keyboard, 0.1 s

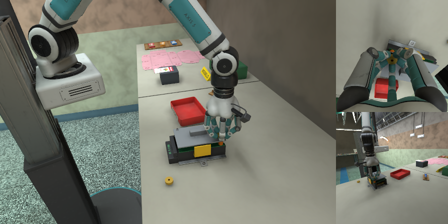R 140 458 578, 0 100 0, -88 0 48, 21, tips 0 -18 146, 17 -6 146, 12 15 146, -11 15 146, -17 -6 146. Base. Camera 555, -5 52 85, 100 9 0

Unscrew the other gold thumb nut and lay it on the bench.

> r1 x15
